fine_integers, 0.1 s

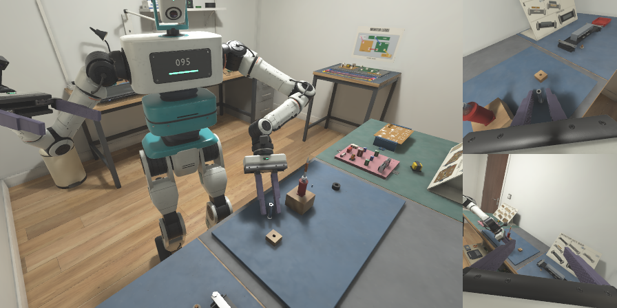R 380 -324 355, 68 72 -15, 73 -64 22, 128. L 548 104 44, 70 -27 -66, -35 -94 0, 32. Base. Camera 950 -226 560, -76 38 -53, 45 89 -1
38003,-32369,35495,-18435,-10594,-17564,12800,54789,10374,4425,26916,-4904,12123,3215,0,0,0

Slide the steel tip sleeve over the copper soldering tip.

37997,-32369,35498,-18432,-10595,-17566,12800,54794,10371,4498,26914,-4895,12138,15,3,3,-3
